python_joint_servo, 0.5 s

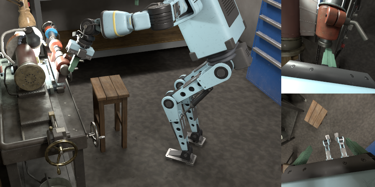R joints 121 6 -69 109 -82 110 -76, 365 25 994, 0 0 -100, 0 -100 0, 110. L joints 86 106 -71 100 74 -55 -40, 386 710 865, 33 35 -88, -62 -62 -48, 0. Torso joints 351. Camera -466 1861 1615, 34 -78 -53, -91 -42 3
right.servo_j([2.114, 0.112, -1.200, 1.910, -1.438, 1.918, -1.319])
right.gripper.move(0.110)
left.servo_j([1.509, 1.852, -1.237, 1.747, 1.287, -0.951, -0.701])
left.gripper.move(0.000)
torso.move(0.351)

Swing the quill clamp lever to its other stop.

right.servo_j([2.114, 0.112, -1.201, 1.909, -1.439, 1.918, -1.321])
left.servo_j([1.542, 1.881, -1.114, 1.983, 1.343, -1.262, -0.542])
